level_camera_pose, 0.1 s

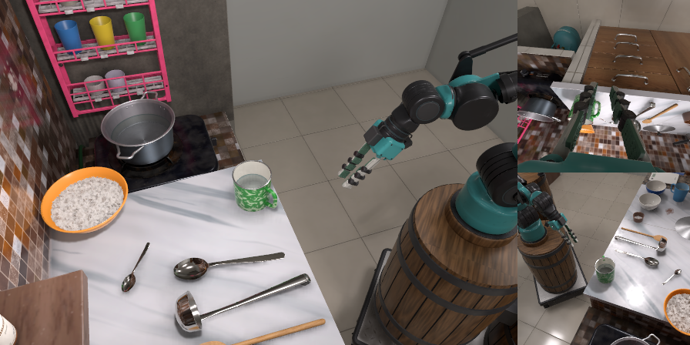R 224 757 675, -51 85 -9, 16 -1 -99, 26. Camera 1000, 0 74 67, 100 1 0
R556689419449585491516499401026

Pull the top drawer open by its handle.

R553695415453585478502476403026
